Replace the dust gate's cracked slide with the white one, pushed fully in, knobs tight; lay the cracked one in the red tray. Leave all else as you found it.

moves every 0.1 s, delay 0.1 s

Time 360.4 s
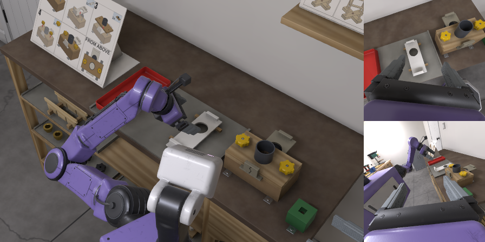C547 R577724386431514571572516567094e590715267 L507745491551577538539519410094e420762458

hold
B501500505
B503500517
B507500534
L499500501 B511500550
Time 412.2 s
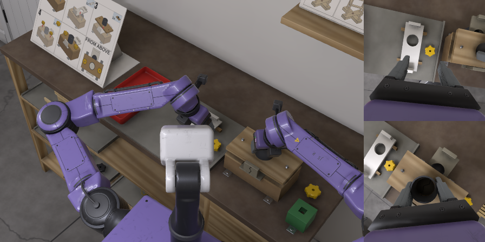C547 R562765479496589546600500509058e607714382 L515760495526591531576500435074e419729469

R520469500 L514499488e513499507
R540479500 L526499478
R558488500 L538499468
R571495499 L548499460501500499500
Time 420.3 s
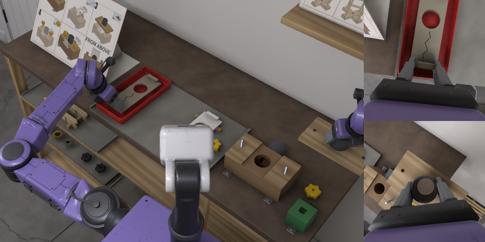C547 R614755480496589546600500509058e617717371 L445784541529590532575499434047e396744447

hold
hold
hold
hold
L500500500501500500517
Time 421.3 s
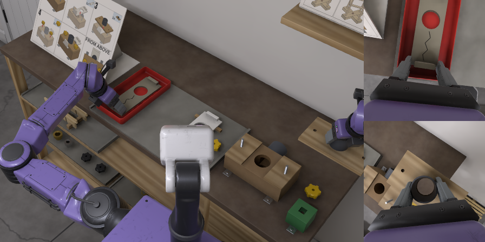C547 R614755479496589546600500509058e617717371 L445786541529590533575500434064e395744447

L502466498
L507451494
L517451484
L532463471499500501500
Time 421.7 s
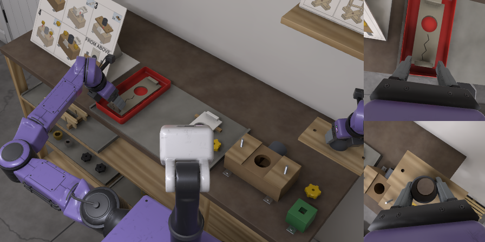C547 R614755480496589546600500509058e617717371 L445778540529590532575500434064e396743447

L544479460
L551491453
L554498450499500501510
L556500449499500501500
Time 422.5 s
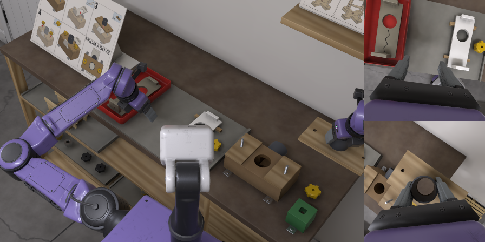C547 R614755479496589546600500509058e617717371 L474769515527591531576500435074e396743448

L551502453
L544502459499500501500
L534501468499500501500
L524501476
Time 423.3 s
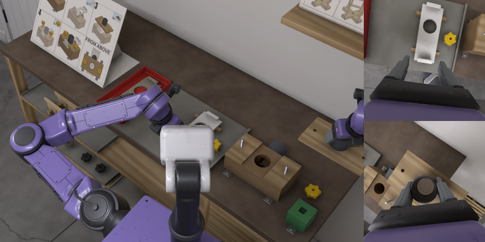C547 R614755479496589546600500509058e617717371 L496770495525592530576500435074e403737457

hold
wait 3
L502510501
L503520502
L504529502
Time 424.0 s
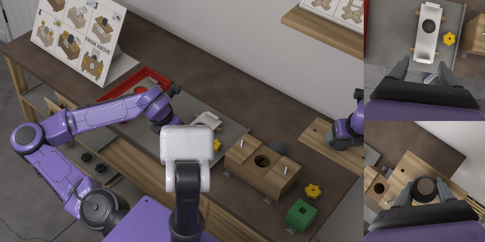C547 R614755479496589546600500509058e617717371 L496770495525592530576500435074e403737457

L503531502
L501531501
L500528501
L500520500
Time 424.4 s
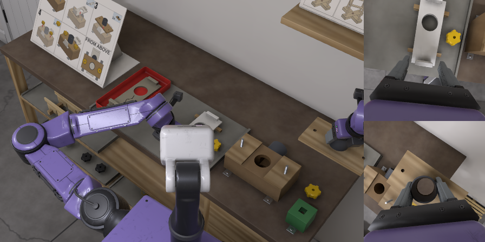C547 R614755479496589546600500509058e617717371 L498780496525592530576500435074e403739457

hold
hold
hold
hold
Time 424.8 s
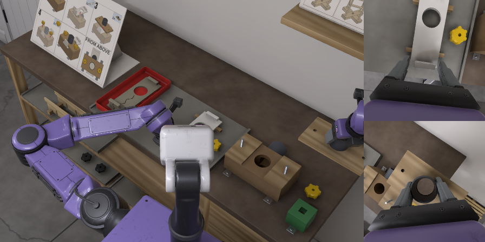C547 R614755479496589546600500509058e617717371 L498784496525592530576500435074e403739457

L500500499500500500460
L500500499499500500460
L500500500500500500460
L500500500500500500490
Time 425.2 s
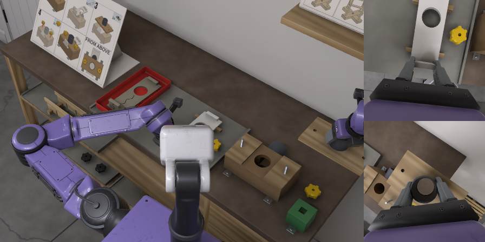C547 R614755479496589546600500509058e617717371 L498784496525592530576500435047e403739457

L500500500500500500490
L500500500499500500490
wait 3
L500500499500500500500
hold
hold
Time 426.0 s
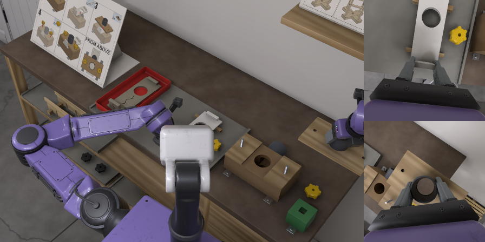C547 R614755479496589546600500509058e617717371 L498784496526592529576500435047e403739457

hold
L500487500
L502474499
L507455496
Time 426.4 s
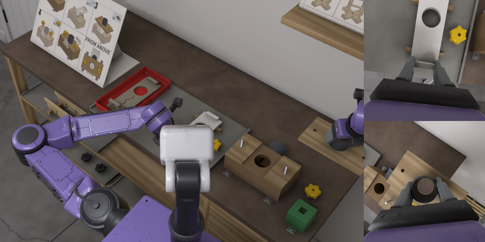C547 R614755480496589546600500509058e617717371 L498783496526592529576500435047e403739457

L515444491
L527441484e526478522
L539445477
L551460470
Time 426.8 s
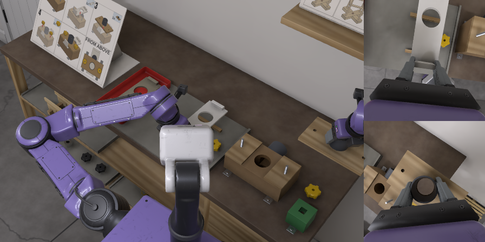C547 R614755479496589546600500509058e617717371 L504765492525592529576500435047e409733462

L559473465
L565485462
L567492461
L568495461
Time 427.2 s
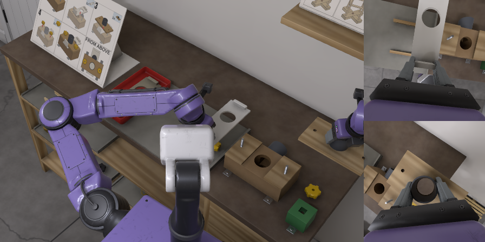C547 R614755479496589546600500509058e617717371 L520758483525592529576500435047e422726470

L568498460e573480516
L568500460e575484511
L565506462e572491507
L551520470
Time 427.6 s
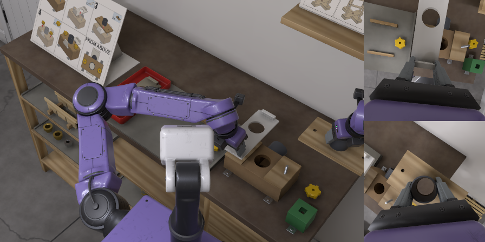C547 R614755479496589546600500509058e617717371 L541758471525592529576500435047e444718476

L533534480
L516539490
L506534497
L502522499
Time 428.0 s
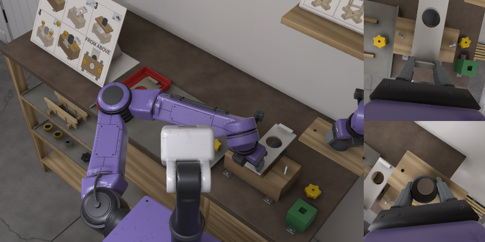C547 R614755479496589546600500509058e617717371 L552767465525592529576500435047e458719477

L500512499
hold
hold
hold
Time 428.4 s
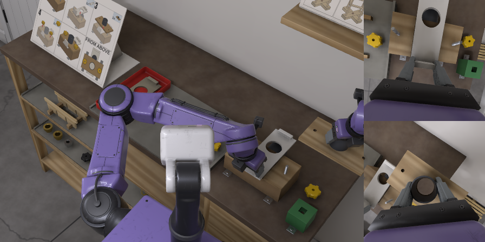C547 R614755479496589546600500509058e617717371 L552771465526592529576500435047e459722478

hold
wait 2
L500501500
L500502501501500500500
L499504501
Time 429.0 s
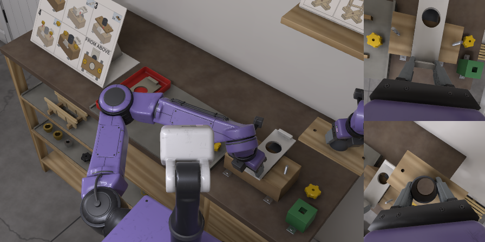C547 R614755479496589546600500509058e617717371 L552771465526592529576500435047e459722478

L499505500
L499506500
L500506500
hold
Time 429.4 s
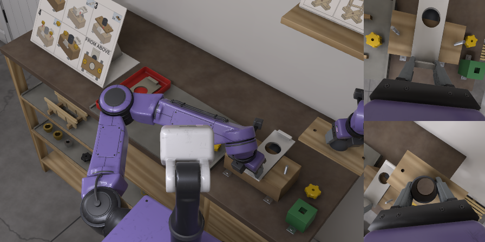C547 R614755479496589546600500509058e617717371 L552773465525592530576500435047e459723478

hold
hold
L500500499
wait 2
L500500500500500500521
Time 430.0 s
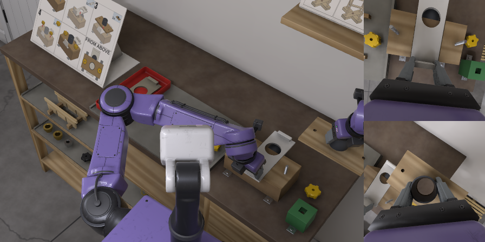C547 R614755479496589546600500509058e617717371 L552774465526592530576500435047e459723478

hold
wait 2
L499498499
L498488498
L496475498499499500500
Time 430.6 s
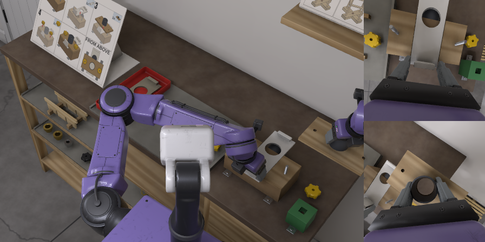C547 R614755479496589546600500509058e617717371 L552774465525592530576500435068e459723478

L490464507496493499500
L482461518492484499500
L473471535487474499500
R498499500 L467485549484466499494
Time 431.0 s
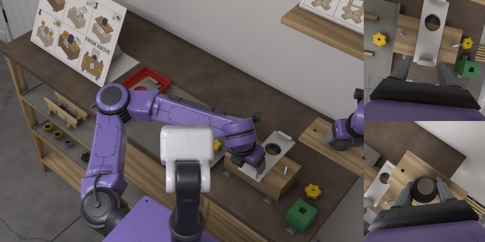C547 R614755479496589546600500509058e617717371 L550766466525593529579498439068e457720477

R492499500 L464499557482460500500
R482499500 L463507559482457501500
R466499500 L465514554482456502500
R451499500 L469520547484455503500
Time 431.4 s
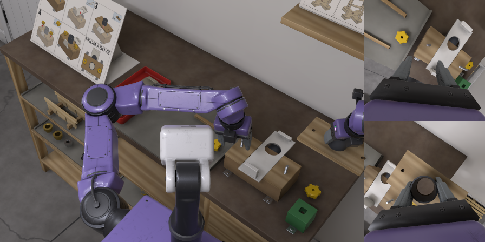C547 R612755479496589546600500508058e617717371 L539763482516597519596489474062e448721477

R438499500499500500500 L473527539485455505500
R430499500 L477532532486456506500
R426500500 L482531524489462506500
R425500499 L486527517492469506500
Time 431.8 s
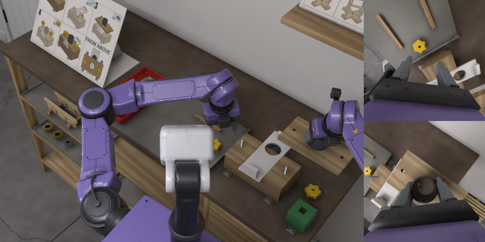C547 R596755480497589546600500508058e615714373 L530770495506600507597493523062e445725478

R426499499 L491518510495480504500
R430499499
R442503499
R457508499
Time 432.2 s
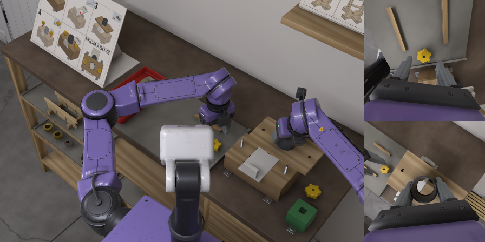C547 R573755479497589545600500508058e609711378 L527776500500600500587500549062e446728478

R474514499
R486517499
R495513499
R498508500
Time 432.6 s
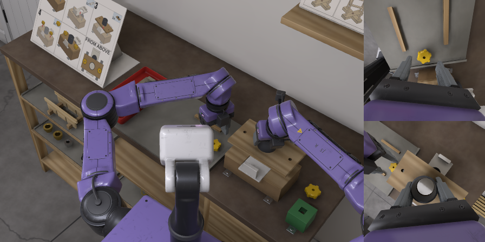C547 R562758479496589545600500508058e606711382 L527777500500600500587500549062e446728478

L500500499
hold
hold
hold
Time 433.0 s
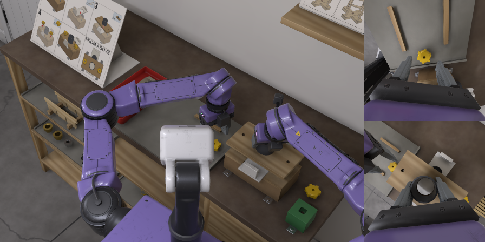C547 R562760479496589545600500508058e606712382 L527777500500600500587500549062e446728478

R500499499
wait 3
R500500500
R500503500500499500500
R500505500
R500507500
R500507500
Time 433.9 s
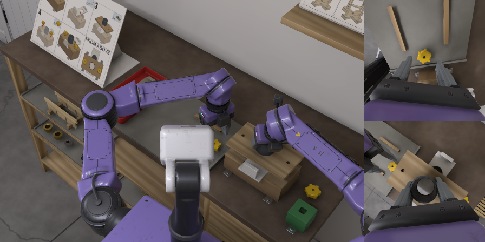C547 R562761479496589545600500509058e606712382 L527777500500600500587500549062e446728478

R500507499
R500507499
R500508499
R500508499
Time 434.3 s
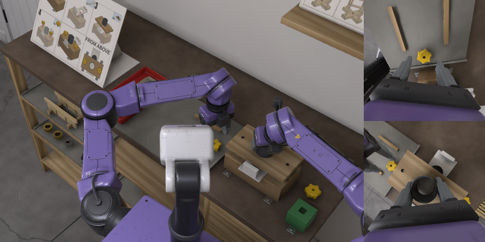C547 R562764479496589545600500509058e607713382 L527777500500600500587500549062e446728478

R500508500
R500508500
R500507500
R500507499
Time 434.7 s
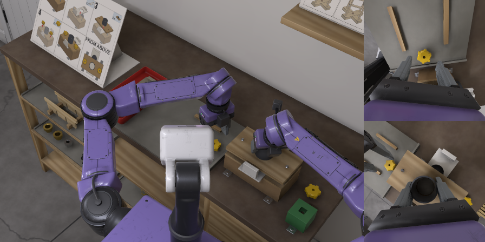C547 R562767479496589545600500509058e607714382 L527777500500600500587500549062e446728478

R500507499
R500508499
R500508500
R500508500
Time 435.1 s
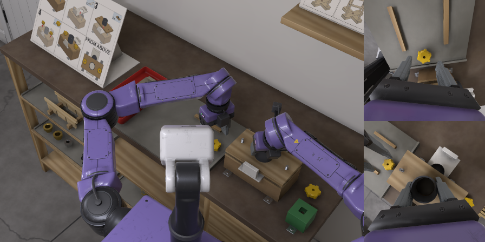C547 R562769479496589545600500509058e607715383 L527777500500600500587500549062e446728478

hold
hold
hold
hold
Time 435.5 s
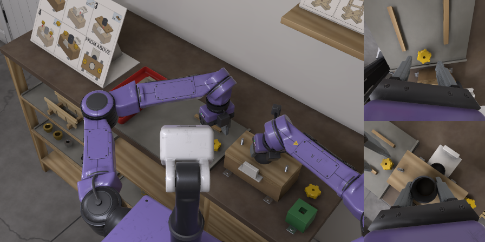C547 R562771479496589545600500509058e608716383 L527777500500600500587500549062e446728478

R500500500500500500520
hold
hold
hold
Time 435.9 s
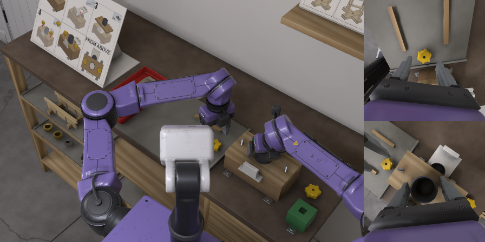C547 R562771479496589545600500509078e608716383 L527777500500600500587500549062e446728478

R500499500
R500490499
R500479499
R504463498499498499500
R509454495497494497500
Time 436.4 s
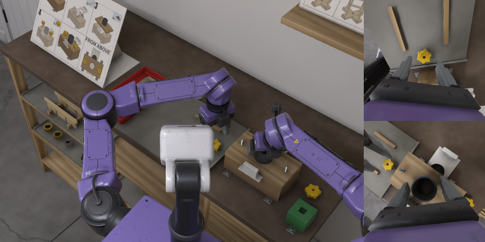C547 R562767479496589545600500509078e607715383 L527777500500600500587500549062e446728478

R522460487494485493500
R535475479490475488500
R547491472487467486500
R553500469485463485484
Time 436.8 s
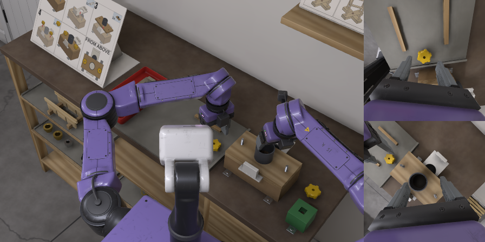C547 R571756474497593537595492530078e608709378 L527777500500600500587500549062e446728478

R554507468484461487500
R552513469483460488500
R548523471483460490500
R545533473483460491500
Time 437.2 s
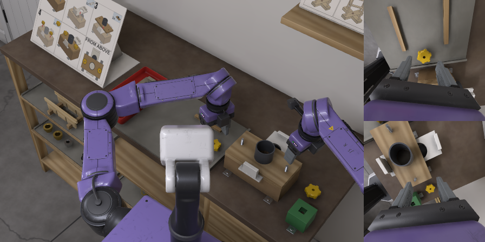C547 R585758466498597522577488563062e610708374 L527777500500600500587500549062e446728478

R537543477484462493500
R529550481486466495500
R520547486489472497500
R513538490492479498500
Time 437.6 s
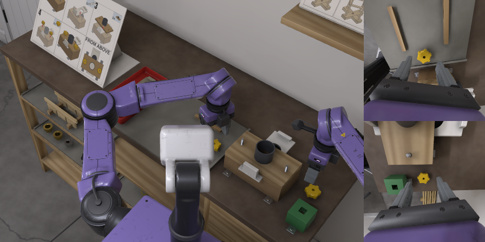C547 R597773459499600504543496590062e612712374 L527777500500600500587500549062e446728478

R508525494495487499500
hold
hold
hold
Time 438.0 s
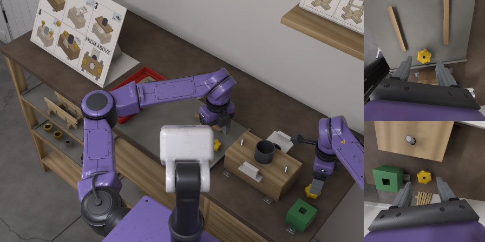C547 R599779458500600500532500595062e613714375 L527777500500600500587500549062e446728478

hold
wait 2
R499509501 L500509500
R498518501500499500500 L499518500
R498526501 L499527500e498516502
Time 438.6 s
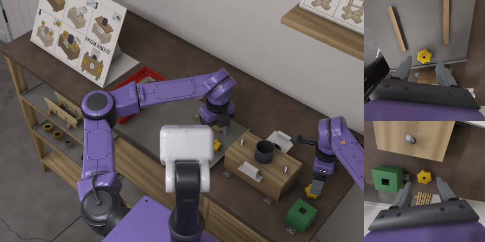C547 R599780458500600500532500595062e613714375 L527778500500600500587500549062e446728478

R499529501 L499529500
R499528500 L499529500
R500525500 L499525500
R500518499 L500518500
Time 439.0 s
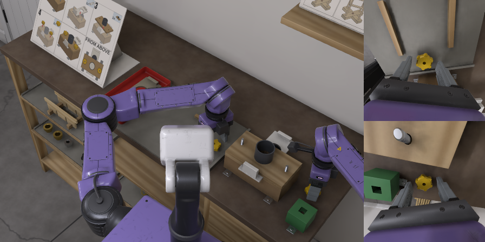C547 R598788458500600500531500595062e613718377 L527786500500600500587500549062e445733479

L500510500
hold
hold
hold
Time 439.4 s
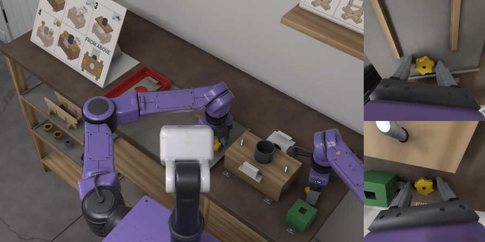C547 R598792458500600500531500595062e614720377 L527790500500600500587500549062e445735479

R500500500500500500460 L500500499500499500460
R500500500500500500460 L500500500500500500460
R500500500500500500460 L500500500500500500460
L500500500500500500490
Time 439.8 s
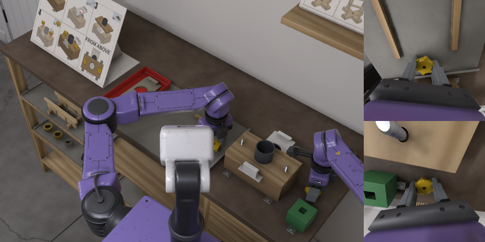C547 R598792458500600500531500595040e614720377 L527790500500600500587500550040e445735479

L500500500500500500490
L500500500500500500490
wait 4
R499488500500499500500 L500489500500499500500
R499476500500497500500 L500476499500496500500
R498459501500491500500 L501461499500488500500
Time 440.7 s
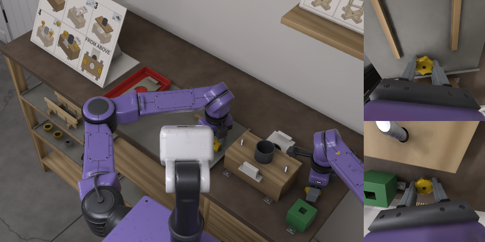C547 R598792458500600500531500595040e614720377 L527790500500600500587500550040e445735479

R497447501500483500500 L503450497500478500500
R492440502500474500500 L506446496500468500500
R487438504500467500500 L510446495500461500500
R478447507500462500500 L515455493500458500500
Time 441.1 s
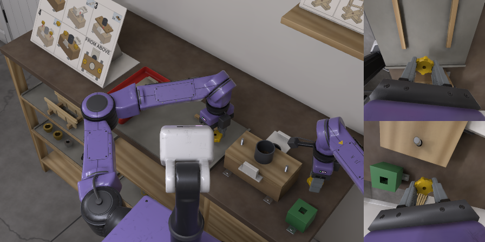C547 R597778458500600500518500598040e612714376 L527777499500600500577500564040e446730479

R470459509500458500500 L520465491500456500500
R462474512500456500500 L525476488500456500500
R458485513500456500500 L529484486500456500500
R460494512500460500500 L531491485500456500500
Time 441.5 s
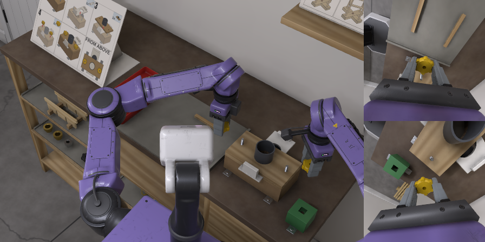C547 R590764461500600500476500597040e606707378 L533764497500600500541500591040e452725478

R466500511500467500500 L532495484500456500500
R476506507500477500500 L530499485500459500500
R485510505500486500500 L527502487500465500500
R493509502 L520507490500475500500
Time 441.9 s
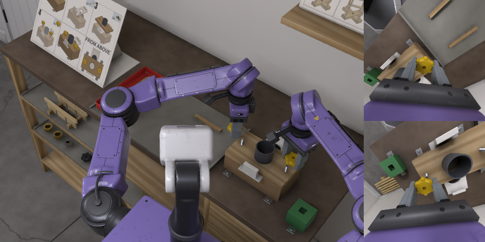C547 R578763464500600500440500580040e601707384 L543762492500600500490500600040e463725478

R497506501 L512510494500484499500
L506509497
hold
hold
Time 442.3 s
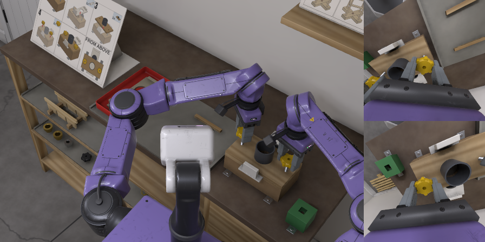C547 R577765465500600500437500578040e601707384 L547765490500600500473500596040e466727478

hold
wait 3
R500501499 L499501500
R500503499 L499503500500500501500
R500505499 L499505500
